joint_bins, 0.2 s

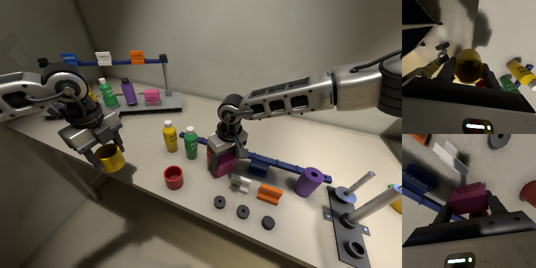R joints 99 19 -121 89 -80 63 37, 462 -80 55, 0 -1 -100, -47 88 -1, 71. L joints 87 59 -87 113 -91 91 -66, 407 248 150, 0 0 -100, 87 -50 0, 59. Torso joints 455. Base. Head 0 42. Camera 124 0 485, 74 0 -67, 0 -100 0

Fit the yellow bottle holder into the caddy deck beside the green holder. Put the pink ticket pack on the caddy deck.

128 128 128 128 128 128 128 154 128 128 128 128 128 128 128 124 128 128 128 128 128 128
